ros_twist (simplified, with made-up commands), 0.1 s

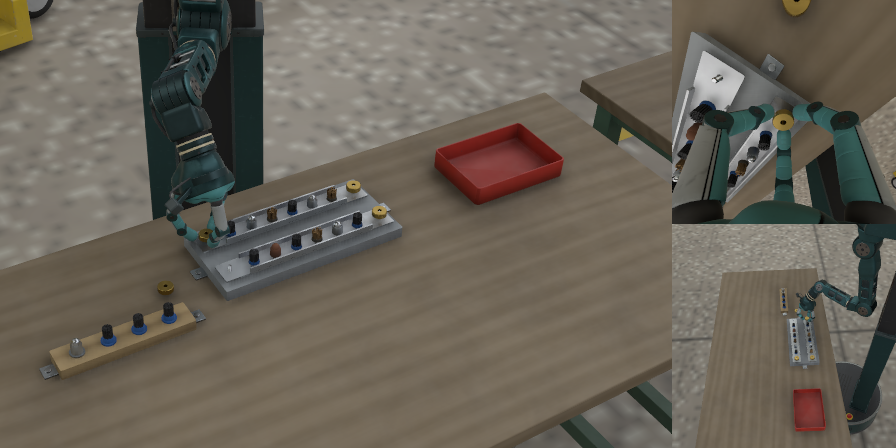R 334 7 46, -1 0 -100, -85 -52 1, 27, tips 0 -22 151, 18 10 151, -19 11 152. Base. Camera 1784 60 1229, -77 9 -63, 8 100 4

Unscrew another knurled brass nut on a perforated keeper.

twist: {linear: {x: 0.006, y: -0.002, z: 0.004}, angular: {x: 0.00, y: -0.02, z: -0.38}}
gripper: {position: 0.022}
thumb: {thumb_x: 0.000, thumb_y: 0.023, thumb_z: -0.001}
index: {index_x: -0.017, index_y: -0.008, index_z: 0.000}
middle: {middle_x: 0.011, middle_y: -0.008, middle_z: -0.001}
cmd_vel: {linear: {x: 0.000, y: 0.000}, angular: {z: 0.00}}
